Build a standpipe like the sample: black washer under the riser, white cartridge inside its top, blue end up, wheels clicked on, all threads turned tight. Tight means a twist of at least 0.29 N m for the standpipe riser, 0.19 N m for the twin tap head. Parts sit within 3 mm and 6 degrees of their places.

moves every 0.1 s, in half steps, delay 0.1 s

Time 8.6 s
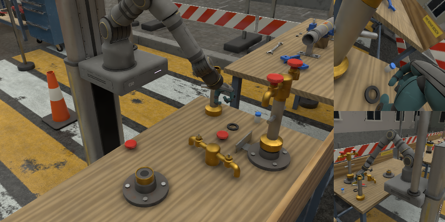C532 R553657507500600501595500530011t515523591i514556591m505537563e482549509

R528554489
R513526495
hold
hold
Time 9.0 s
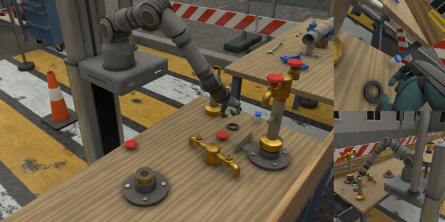C532 R559668505500600500595500531011t515523591i514556591m505537563e488561506

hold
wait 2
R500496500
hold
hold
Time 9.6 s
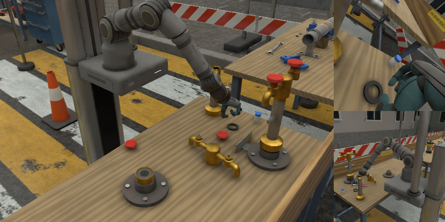C532 R560668505500600500595500531011t515523591i514556591m505537563e488561506

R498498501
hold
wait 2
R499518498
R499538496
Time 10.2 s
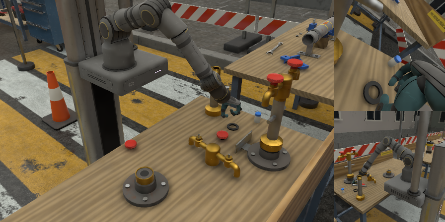C532 R559668505500600500595500531011t515523591i514556591m505537563e488561506

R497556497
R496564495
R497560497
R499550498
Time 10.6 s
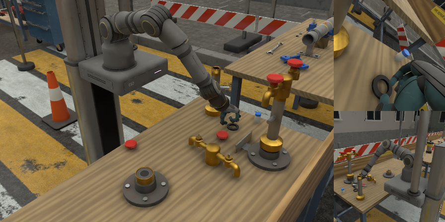C532 R559678505500600500595500531011t515523591i514556591m505537563e488568503

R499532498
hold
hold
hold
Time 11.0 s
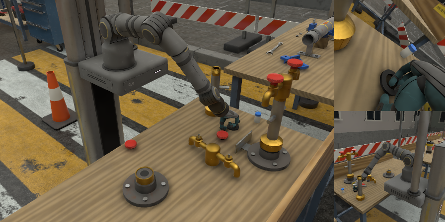C532 R559683505500600500595500531010t515523590i515555591m505537563e488574501

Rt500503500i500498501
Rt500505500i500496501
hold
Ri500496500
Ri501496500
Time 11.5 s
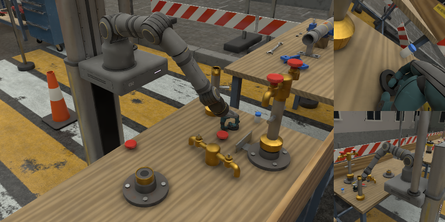C532 R559683505500600500595500531005t515527590i515552591m505537563e488574501

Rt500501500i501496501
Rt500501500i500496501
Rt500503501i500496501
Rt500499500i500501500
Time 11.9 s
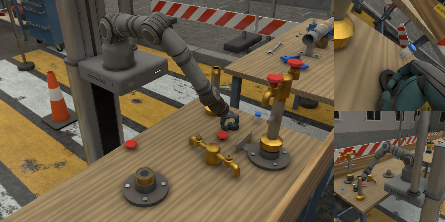C532 R559683505500600500595500531001t515528590i516548591m505537563e488574501

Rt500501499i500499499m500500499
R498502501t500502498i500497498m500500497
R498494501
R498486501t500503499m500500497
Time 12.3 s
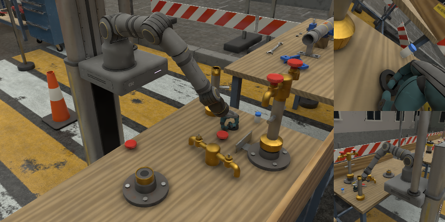C532 R559683505500600500595500531001t515529590i516548591m505537561e488574501

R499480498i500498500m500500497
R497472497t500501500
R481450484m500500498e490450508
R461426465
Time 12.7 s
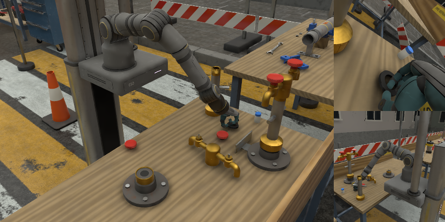C532 R559680504500600500595500531001t514529590i515547591m505537557e488571501

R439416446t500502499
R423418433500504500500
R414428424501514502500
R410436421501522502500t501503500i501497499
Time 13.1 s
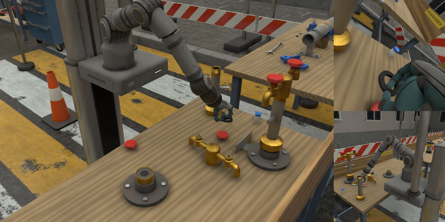C532 R548666495501600500595500530001t514529590i515547591m505537557e481558501

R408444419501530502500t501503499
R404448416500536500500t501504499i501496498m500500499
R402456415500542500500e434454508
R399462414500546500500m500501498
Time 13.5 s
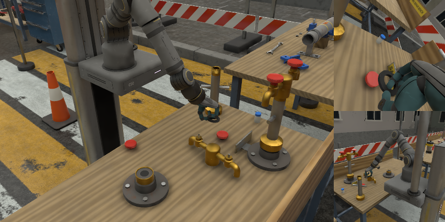C532 R532656480500600500599500511000t515529590i516547592m505537556e468548501

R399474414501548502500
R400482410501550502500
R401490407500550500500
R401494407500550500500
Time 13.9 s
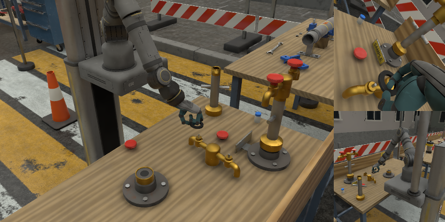C532 R514651465500600500598500482001t515529590i516547592m505538555e458542502

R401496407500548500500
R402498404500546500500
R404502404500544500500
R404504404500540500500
